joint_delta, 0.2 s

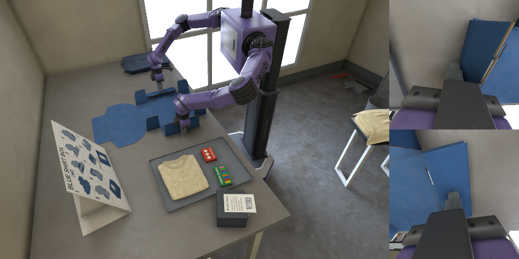R joints 79 42 78 89 -72 -80 61, 523 -185 37, -1 8 -100, 15 -98 -8, 0. L joints 83 57 66 104 -80 -66 76, 458 233 13, 2 -13 -99, 15 -98 13, 0. Torso joints 757. Base. Camera 594 1207 894, -15 -73 -66, -97 24 -5

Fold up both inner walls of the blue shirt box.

R512504497505509488504505 L497497500497501504497500 B500500500
